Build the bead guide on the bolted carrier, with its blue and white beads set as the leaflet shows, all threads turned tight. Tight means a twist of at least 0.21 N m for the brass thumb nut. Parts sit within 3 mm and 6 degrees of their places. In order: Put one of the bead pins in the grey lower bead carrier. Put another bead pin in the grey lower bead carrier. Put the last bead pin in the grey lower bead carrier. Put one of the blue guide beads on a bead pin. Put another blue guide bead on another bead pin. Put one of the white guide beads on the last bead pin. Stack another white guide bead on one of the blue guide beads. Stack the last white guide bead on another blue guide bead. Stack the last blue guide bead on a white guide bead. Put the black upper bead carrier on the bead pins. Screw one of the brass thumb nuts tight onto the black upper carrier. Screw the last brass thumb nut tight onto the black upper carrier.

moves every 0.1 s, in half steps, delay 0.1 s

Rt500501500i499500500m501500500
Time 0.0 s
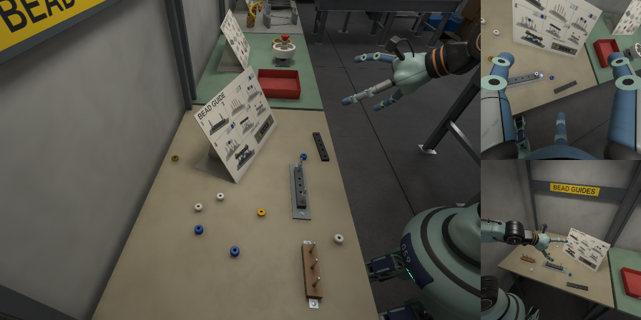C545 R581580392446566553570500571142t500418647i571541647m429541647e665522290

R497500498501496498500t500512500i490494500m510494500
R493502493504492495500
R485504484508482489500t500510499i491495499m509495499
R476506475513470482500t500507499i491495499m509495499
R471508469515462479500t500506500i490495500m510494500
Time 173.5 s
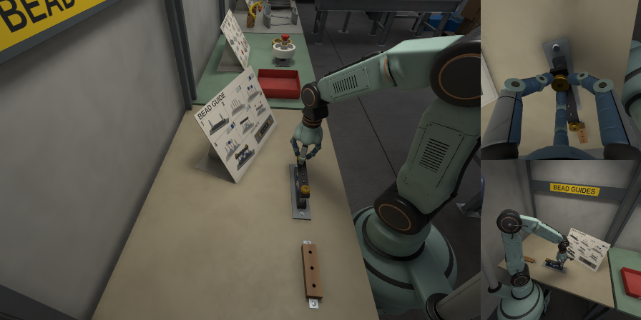C545 R556651401500600500564500423025t500479646i517510646m483510646e592540338

R498498499500446500500t500498500i502501500m498501500
R498498499500410500500t500496500i504502500m497502500
R500500500500392500500
R502500501500390500500t500499500
R500500500500388500500i502501500m498501500
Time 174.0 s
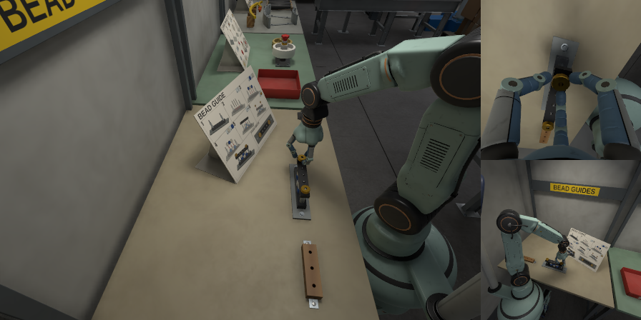C545 R555651401500600500596500472032t500475647i520512646m480512647e592540338

R500500500500390500500
R500500500500388500500t500499500
R500500500500390500500t500499500
R500500500500388500500
R500500500500388500500
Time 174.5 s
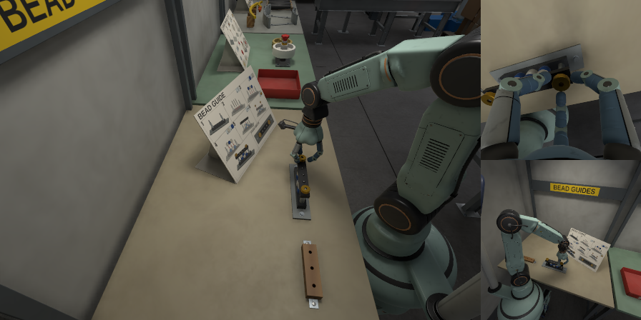C545 R556651401500600500579500561035t500474646i522513647m478513647e592540338

R500500500500390500500
R500500500500390500500
R500500500500390500500
R500500500501390498500
R500500500501388498500
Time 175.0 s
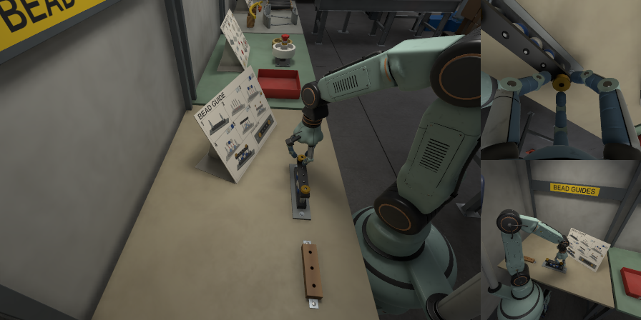C545 R556651401500600500477500597036t500474646i522513647m478513647e592540338

R500500500500388500500
R500500500500390500500
R500500500500390500500
R500500500498390499500
R500500500498388499500
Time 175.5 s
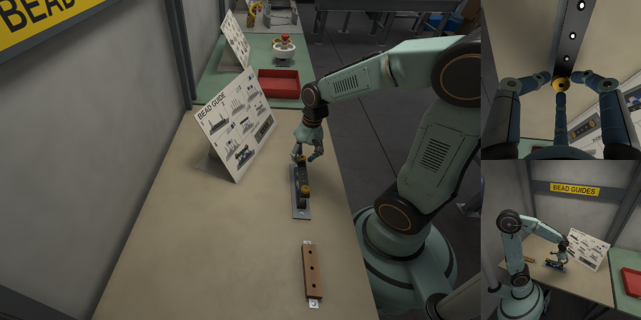C545 R556651401500600500404500529036t500474646i522513647m478513647e592540338

R500500500500390500500
R500500500502388501500
R500500500500388500500
R500500500501388498500
R500500500501388498500
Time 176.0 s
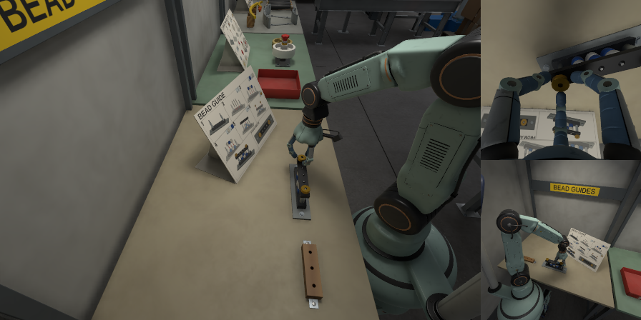C545 R556651401500600500427500431036t500474646i522513647m478513647e592540338

R500500500500388500500
R500500500500390500500
R500500500500396500500
R500500500500434500500
hold
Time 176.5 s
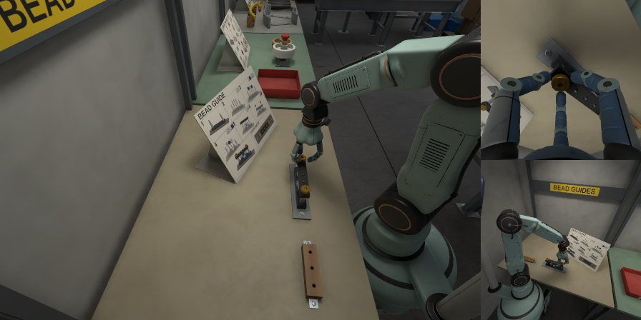C545 R556651401500600500521500402036t500474646i522513647m478513647e592540338

hold
R500500500500500500500
hold
Rt500505500i496497500m505497500
R500500500500504500500
R500500500500508500500t500505500i496497500m505497500
R500500500500512500500i496498500m505497500
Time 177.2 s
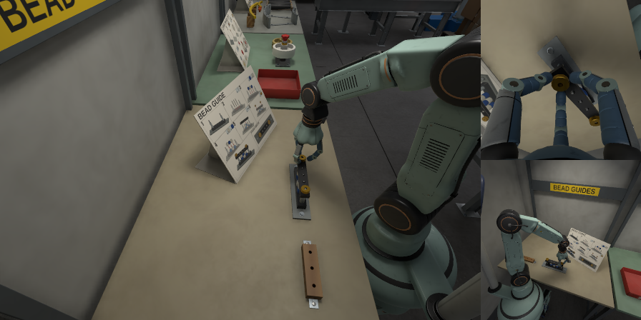C545 R556651401500600500530500404029t500477647i520511647m481511647e592540338

R500500500500522500500t500499500i495498500m501499499
R500500500500556500500t500503499i497499499m504497498
R500502500500590500500t500507497i493497496m508494495
R500502500500606500500t500511496i489495494m512492494
R500500500500610500500t500511496i488494494m514491493
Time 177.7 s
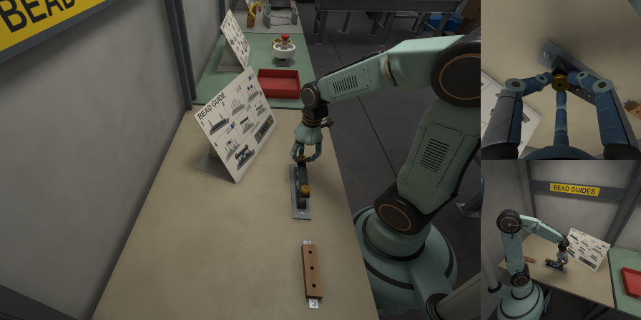C545 R556651401500600500488500401025t500479647i518509647m483511647e592540338

R500500500500612500500
R500500500500612500500m513490493
R501500498500610500500
R501500498500610500500
R503500500500608500500
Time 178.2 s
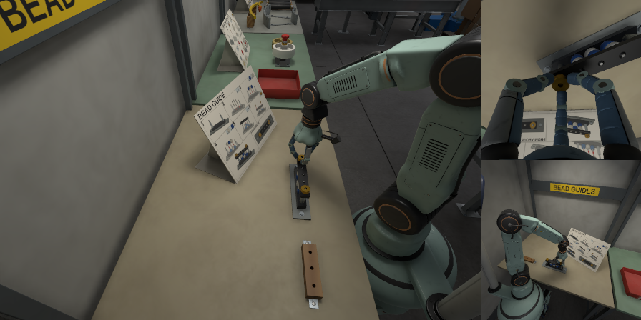C545 R555651401501600500413500451024t500480646i517509646m483511647e592540338

R503500500499610502500
R501500498499612502500
R501500498500610500500
R501500498500610500500
R501500498500610500500
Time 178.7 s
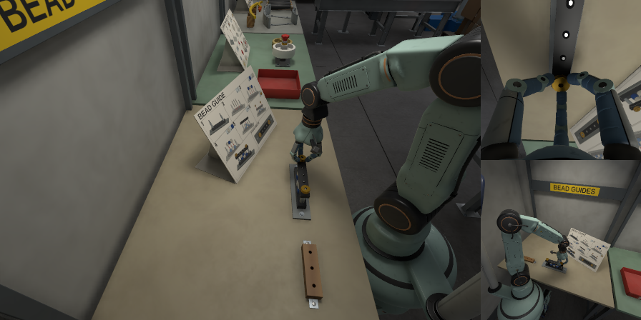C545 R555651401500600500413500549024t500480646i517510646m483511647e592540338

R503502500500610500500t500509496i488494494m512489493
R501502498500612500500
R501500498500610500500
R501500498499610502500
R501502498499610502500
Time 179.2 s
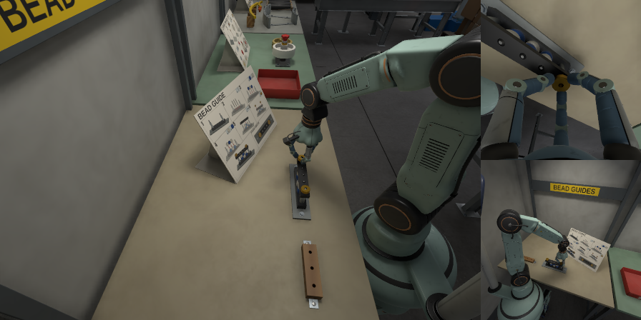C545 R555651401500600500498500600024t500480646i517510646m483511647e592540338

R501502498500612500500
R501500498500610500500
R501500498500610500500
R501502498500608500500
R501500498500610500500
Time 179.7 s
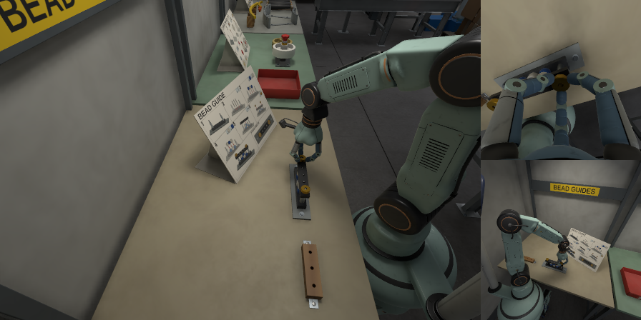C545 R555651401500600500590500543024t500480646i517510646m483511646e592540338

R501500498500610500500
R501500498500610500500
R501500498500610500500
R501500498500602500500
R500500500500564500500
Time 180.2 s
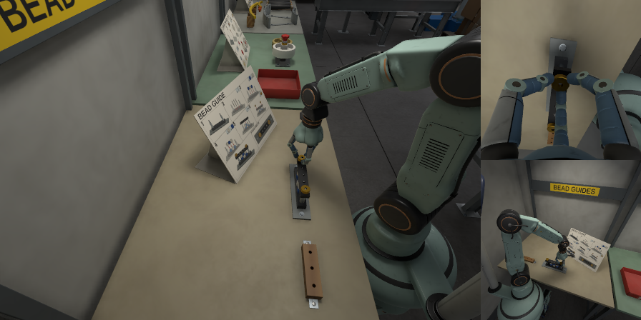C545 R556651401500600500583500445024t500479647i517509646m483510646e592540338

hold
Rt500509496i490496495m510491495
Rt500507497i492497497m508492496
hold
hold
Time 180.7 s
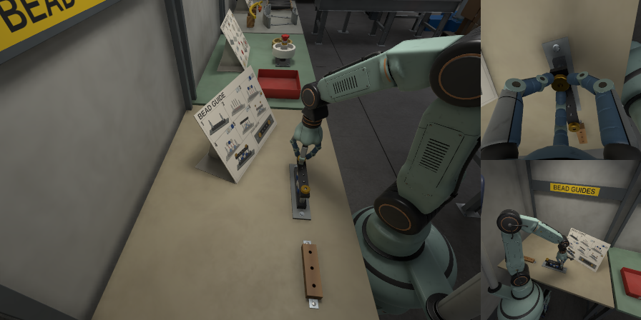C545 R556651401500600500565500424024t500479646i517509646m483510647e592540338

R498502499
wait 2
R500502500500496500500t500507498i493497497m507494497
R500502500500484500500t500502499i497499499m502498499
R500502500500446500500t500499500i501500500m499501500
R500502500500408500500t500497500i503501500m497502500
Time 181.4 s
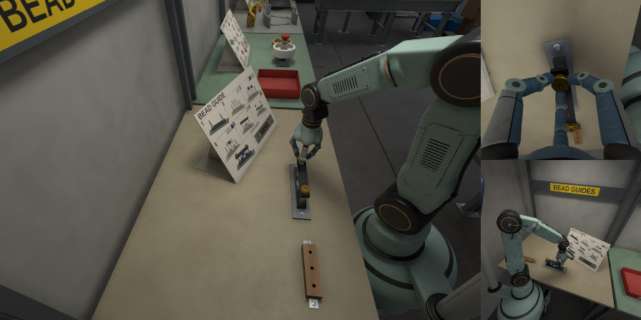C545 R556651401500600500572500431026t500478647i517510646m482510647e592540338

R500502500500390500500t500496500i504502500m497503500
R500500500500392500500i503501500
R500500500500390500500i502501500m497502500
R500500500500390500500i502501500m498501500
R500500500500388500500
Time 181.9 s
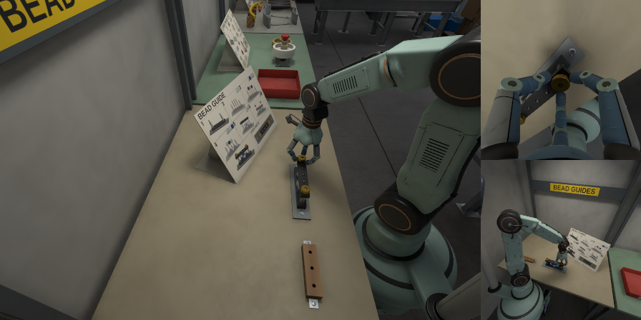C545 R556652401500600500597500524035t500474647i521512646m478513647e592540338

R500500500500388500500
R500500500501390498500
R500500500501386498500
R500500500500386500500
R500500500500390500500
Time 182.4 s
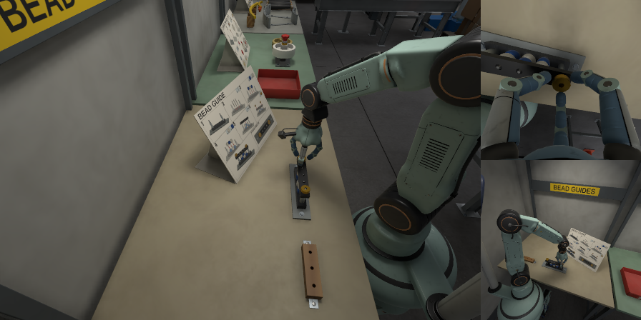C545 R556652401500600500527500596036t500474647i522513646m477513647e592540338

R500500500500390500500
R500500500498388499500
R500500500498390499500
R500500500500388500500
R500500500500388500500
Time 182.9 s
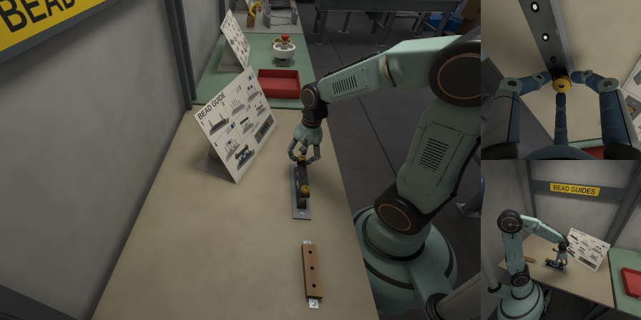C545 R556652401500600500431500572036t500474647i522513646m477513647e592540339

R500500500500390500500
R500500500500388500500
R500500500501390498500
R500500500501388498500
R500500500500390500500
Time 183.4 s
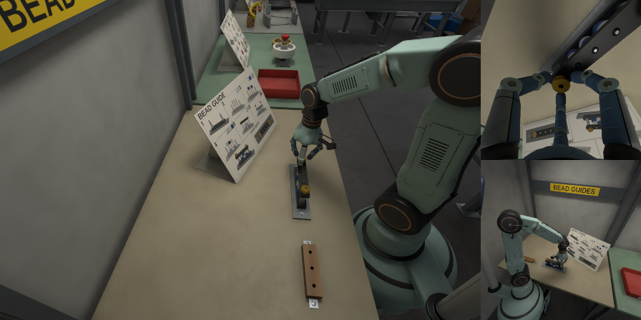C545 R556652401500600500403500476036t500474647i522513646m477513647e592540339

R500500500500390500500
R500500500500388500500
R500500500500388500500
R500500500500390500500
R500500500500390500500
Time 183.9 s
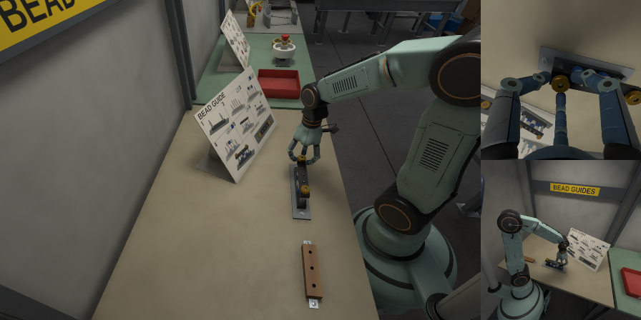C545 R556652401500600500472500404036t500474647i522513646m477513647e592540339

R500500500500396500500
R500500500500436500500
R500500500500476500500
hold
hold
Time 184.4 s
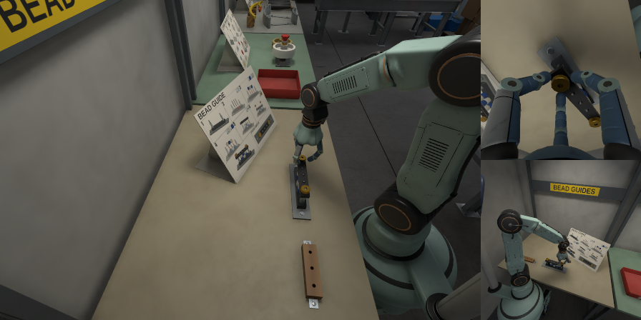C545 R556652401500600500532500405036t500474647i522513646m477513647e592540339

R500500500500504500500t500505500i496498500m505497500
R500500500500508500500
R500500500500514500500t500505500i496498500m505497500
R500500500500524500500t500501500i496498500m505497500
R500500500500556500500i496498500m501499499
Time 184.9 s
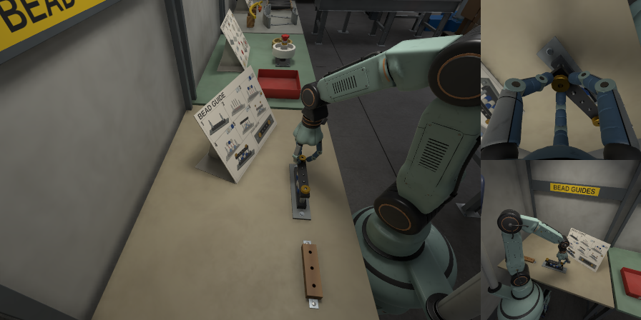C545 R556652401500600500523500403028t500478647i519511647m481511647e592540339

R501500498500590500500t500502499i499499499m503498498
R500500500500606500500t500507497i495497497m507495496
R500500500500610500500t500511496i490495495m512492494
R500500500500612500500t500512495i488494494m514491493
R500500500500612500500
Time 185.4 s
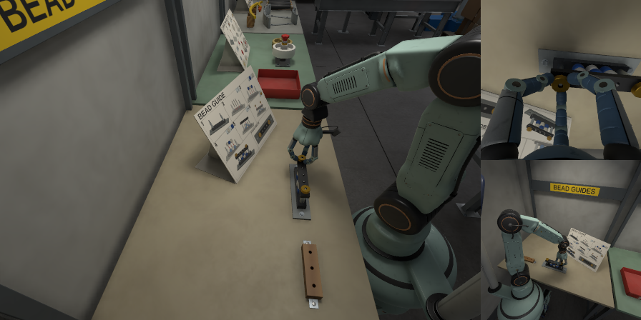C545 R555652401500600500450500414025t500479647i518510646m483511647e592540339

R500500500500610500500t500510496
R501500498500610500500m513490494
R501500498500610500500
R500500500500610500500
R500500500499612502500
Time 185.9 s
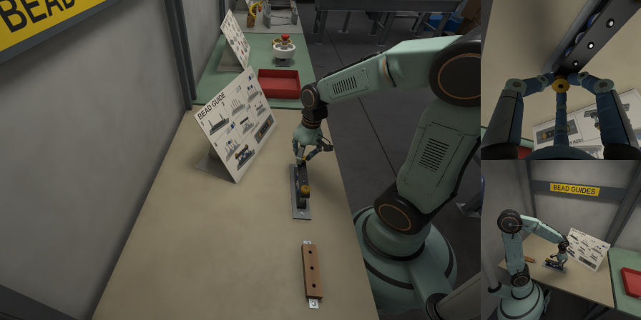C545 R555652401500600500401500510024t500480646i517510646m483511647e592540339

R501500498499612502500
R501500498500610500500
R501500498500610500500
R501500498500610500500
R503500500500612500500
